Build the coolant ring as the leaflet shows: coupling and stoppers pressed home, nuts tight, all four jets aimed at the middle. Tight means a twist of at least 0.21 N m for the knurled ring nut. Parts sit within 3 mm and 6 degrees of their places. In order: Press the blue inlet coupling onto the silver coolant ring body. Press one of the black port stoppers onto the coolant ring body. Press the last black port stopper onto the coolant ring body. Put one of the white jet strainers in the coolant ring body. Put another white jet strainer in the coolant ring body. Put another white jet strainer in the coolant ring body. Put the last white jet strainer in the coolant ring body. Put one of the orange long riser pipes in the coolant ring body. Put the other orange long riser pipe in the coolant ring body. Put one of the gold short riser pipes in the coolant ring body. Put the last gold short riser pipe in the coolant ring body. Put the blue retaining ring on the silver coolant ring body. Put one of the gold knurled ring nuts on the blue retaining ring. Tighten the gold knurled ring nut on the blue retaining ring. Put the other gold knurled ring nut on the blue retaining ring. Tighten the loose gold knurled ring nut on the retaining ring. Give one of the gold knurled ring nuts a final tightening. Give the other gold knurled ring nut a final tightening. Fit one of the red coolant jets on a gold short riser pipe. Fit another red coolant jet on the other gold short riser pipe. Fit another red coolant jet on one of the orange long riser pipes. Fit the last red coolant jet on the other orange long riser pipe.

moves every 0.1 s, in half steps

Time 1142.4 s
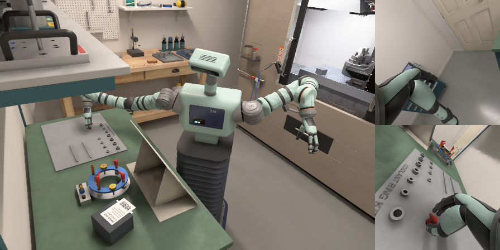C529 R353710604500600500510500400028t513521604i520560605m506562605e418676618 L627642472500600500480500598080t513510603i518411604m503410605e656609561

Rt500497500i500501500m500499500
hold
Ri500501500
Rt500501500i500497500m500498500
Rt500504500i500495500m500496500
Ri500495500m500496500
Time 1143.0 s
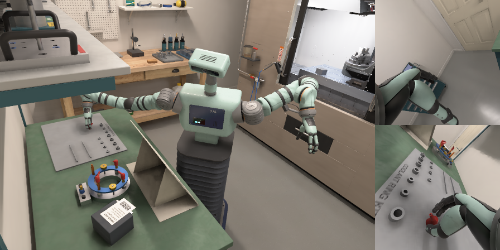C529 R353710604500600500510500400026t513520604i520558605m506559605e418676618 L627642472500600500480500598080t513510603i518411604m503410605e656609561

Ri500495500m500496500
Rt500503500i500495500m500496500
Ri500495500m500496500
Rt500503500i500495500m500496500
Rt500503500i500495500m500496500
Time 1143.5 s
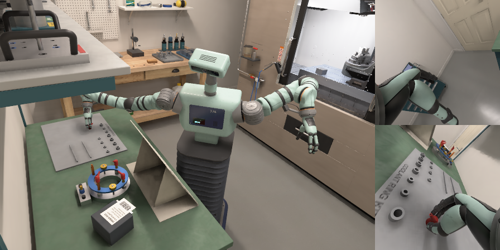C529 R353710604500600500510500400016t513524604i520551605m506553605e418676618 L627642472500600500480500598080t513510603i518411604m503410605e656609561

Rt500501500i500495500m500498500
Rt500498500i500494500m500501500
Rt500504499i499498499m500498499
Rt501510497i499497498m500496498
Rt501509498i499499499
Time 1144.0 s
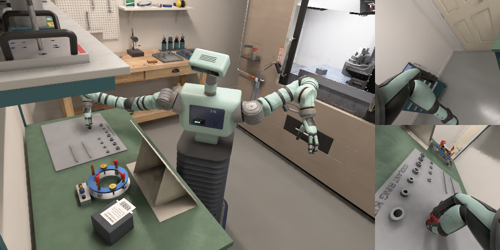C529 R353710604500600500510500400012t513525604i520547605m506552605e418676618 L627642472500600500480500598080t513510603i518411604m503410605e656609561

Rt501509498i499498499
Rt500508498m499496499
Rt500508498i499496498m499495498
Rt500508498
hold
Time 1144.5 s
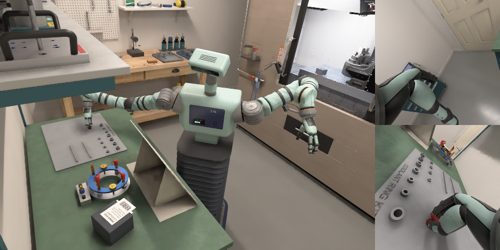C529 R353710604500600500510500400011t513526604i520547605m505552605e418676618 L627642472500600500480500598080t513510603i518411604m503410605e656609561

Rt500509498m500494498
hold
Rt500510497
R500494500
R500488500
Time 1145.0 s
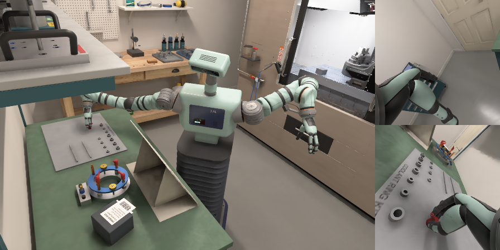C529 R353709604500600500510500400011t513526604i520547605m505552605e418676618 L627642472500600500480500598080t513510603i518411604m503410605e656609561

R502470499
R503452501t500510497m500493497
R503446501
R503450501t500511497
R502470499
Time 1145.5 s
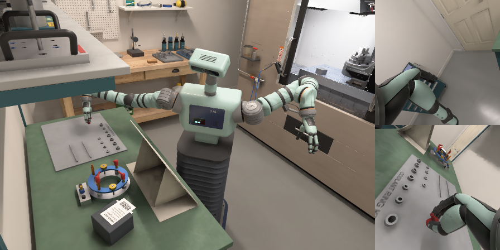C529 R353699604500600500510500400010t513526604i520547605m505552605e417670622 L627642472500600500480500598080t513510603i518411604m503410605e656609561

Ri499496499
R500496500
Rt500512496m500492497
Re499506494
Re495516482
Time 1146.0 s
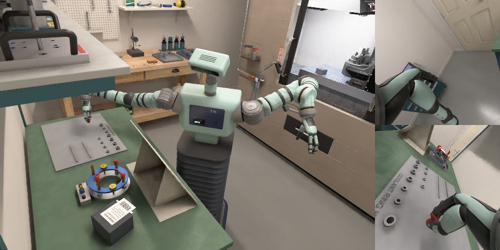C529 R353698604500600500510500400010t513527604i519547605m506552605e417670621 L627642472500600500480500598080t513510603i518411604m503410605e656609561

Re493520474
Re491520471
Re489516472
hold
hold
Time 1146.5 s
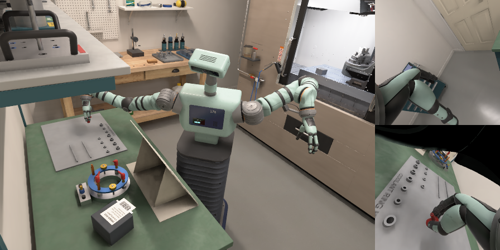C529 R353698604500600500510500400010t513527604i519547605m506552605e415674615 L627642472500600500480500598080t513510603i518411604m503410605e656609561

hold
R503474501
R503450501
R504430495500506500500e506454537
R508420485500510500500e510448544
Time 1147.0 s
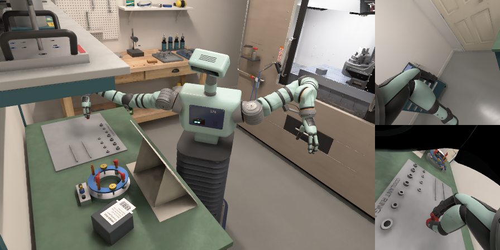C529 R353688604500600500508500400010t513527604i519547605m506552605e415668620 L627642472500600500480500598080t513510603i518411604m503410605e656609561

R518430458500512500500e516474534
R529446428498516501500
R536468410497518499500
R538486402497518499500
R539496400497516499500
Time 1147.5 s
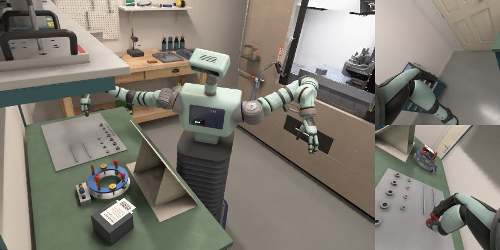C529 R360677584499600501493501400010t513527604i519547605m506552605e419669625 L627642472500600500480500598080t513510603i518411604m503410605e656609561

R540498401497516499500e499532482
R540498401497516499500e497530477
R539496400497516499500t499511497i500497499m499491496e491518475
R539496400497518499500e488512474
R540496401497518499500e485506472
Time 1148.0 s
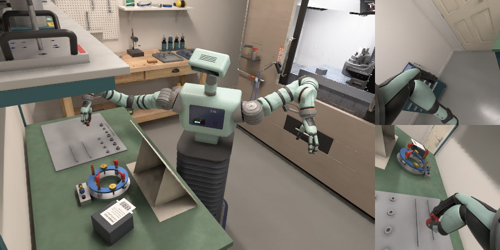C529 R370677557500600501477501403010t513527604i520546605m506552605e417674619 L627642472500600500480500598080t513510603i518411604m503410605e656609561

R540496401497516499500e482502467
R538496402498516501500e478494464
R538496402498518501500e475486461
R540496401497518499500e472480456
R539496400497516499500
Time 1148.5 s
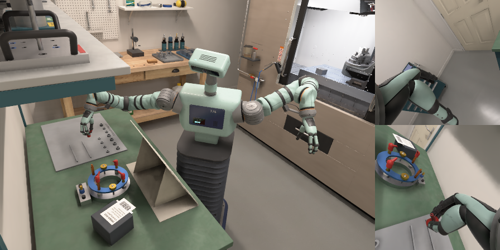C529 R381677530501600501461501408010t512527604i520546605m505552605e411670609 L627642472500600500480500598080t513510603i518411604m503410605e656609561

R539496400498516501500
R538494402496516502500
R538494402496516502500e472450436
R538494407497516499500t501512496i499498499e476442429
R537494412497516499500e482438428
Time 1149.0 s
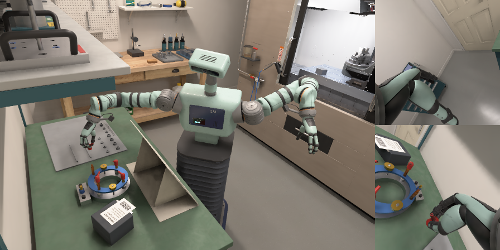C529 R391677502501600502448502415010t512527604i520546605m505552605e402655592 L627642472500600500480500598080t513510603i518411604m503410605e656609561

R531494422496514502500
R525494432496512502500
R522498443496508500500
R519500451
R513508466
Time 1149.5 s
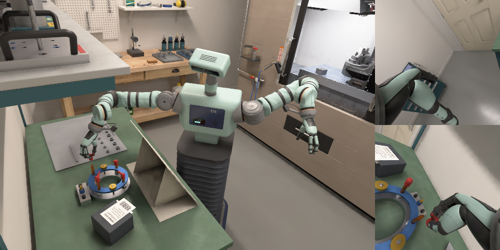C529 R398678484500600501440501420010t513527604i520547605m505552605e400649575 L627642471500600500480500598080t513510603i518411604m503410605e656608561

R508512482
R503508494
hold
hold
hold
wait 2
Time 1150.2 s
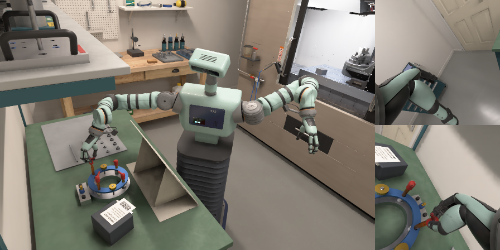C529 R399680481500600500440500420010t513527604i520547605m505552605e401652572 L627642471500600500480500598080t513510603i518411604m503410605e656608561

hold
hold
Rt500511496m499490495
hold
hold
hold
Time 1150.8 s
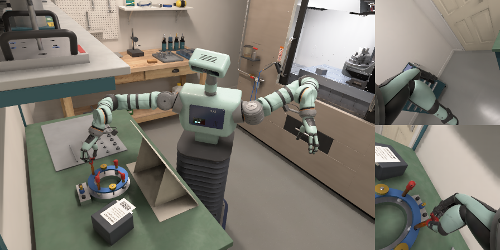C529 R399680481500600500440500420010t513527604i520547605m505552605e401652572 L627642472500600500480500598080t513510603i518411604m503410605e656608561

hold
hold
hold
R500498504
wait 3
R501498502498500501500
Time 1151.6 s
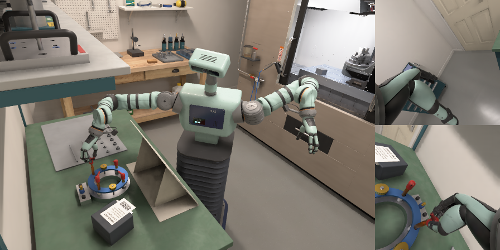C529 R399680482500600500440500420010t513527604i520547605m505552605e401652573 L627642472500600500480500598080t513510603i518411604m503410605e656608561

R501498502496498502500
R503500501495494503500
R504500500495494503500
R503502501496496505500
R501504502
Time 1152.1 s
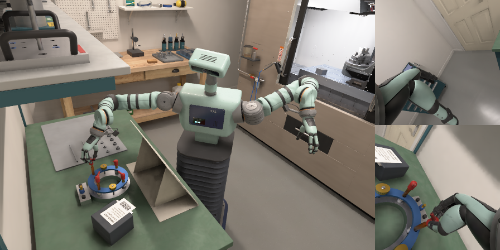C529 R399681481497600496443495418010t513527604i520546605m505552605e401653574 L627642472500600500480500598080t513510603i518411604m503410605e656608561

R500504500
R501506502
R501508502
R501498502
hold
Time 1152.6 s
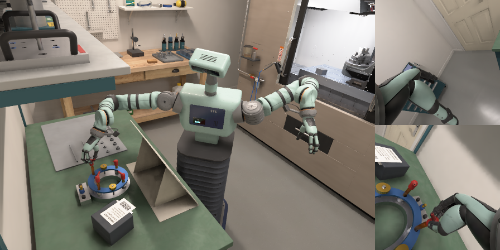C529 R399682481497600496443495418010t513527604i520546605m505552605e401653574 L628642472500600500480500598080t513510603i518411604m503410605e656608561

hold
hold
Rt498511497i500499500
hold
hold
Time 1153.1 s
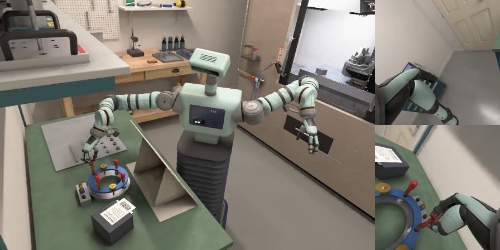C529 R399682481497600496443495418010t513527604i520547605m505552605e401653575 L627642472500600500480500598080t513510603i518411604m503410605e656608561

hold
hold
hold
hold
hold
R501490502
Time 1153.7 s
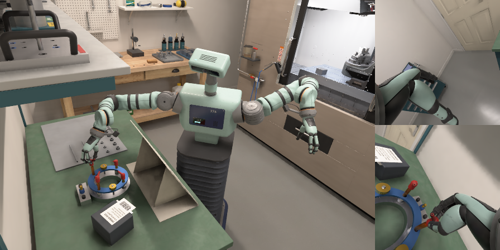C529 R399682481497600496443495418010t512527604i520547605m505552605e401653575 L627642472500600500480500598080t513510603i518411604m503410605e656608561

R501484502
hold
R501494502
hold
R499496503
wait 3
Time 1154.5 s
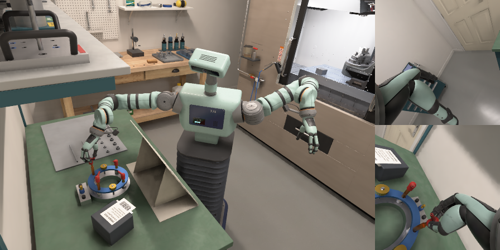C529 R399680481497600496443495418010t512527604i520546605m505552605e401652574 L627642472500600500480500598080t513510603i518411604m503410605e656608561

R501498502499498498500
R502502499
R502506499
R500506500
R501504502
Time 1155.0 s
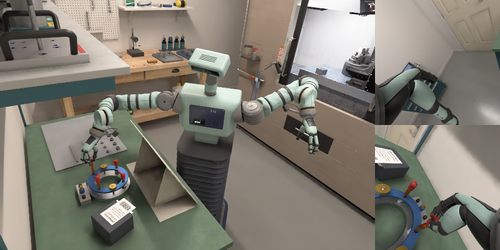C529 R399682481498600496444495417010t512527604i520546605m505552605e401653574 L627642472500600500480500598080t513510603i518411604m503410605e656608561

R502504504
R501508502
R499512503
R499498503
hold
